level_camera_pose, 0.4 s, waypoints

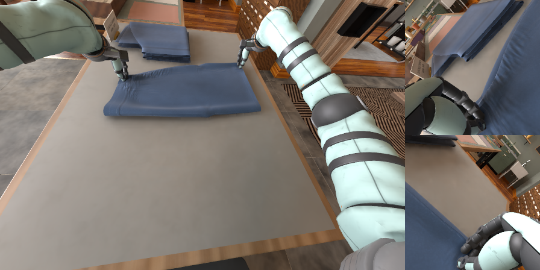R 200 304 565, -1 100 4, -10 -4 99, 4, tips 13 31 105, 18 48 105, 3 48 105. L -226 305 402, 0 100 0, 9 0 -100, 0, tips 13 -35 103, 18 -44 104, 3 -44 104. Base. Head -16 33. Camera 326, 10 84 54, 99 -12 0
R550576391499600504490496599004t500500500i500500500m500500500 L443576351500600500509500400000t500500500i500500500m500500500 B500500500 E500500

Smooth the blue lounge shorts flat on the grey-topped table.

R550576394499600504490496599004i500499500 L443576354500600500509500400000t500501501i500499501m500499501
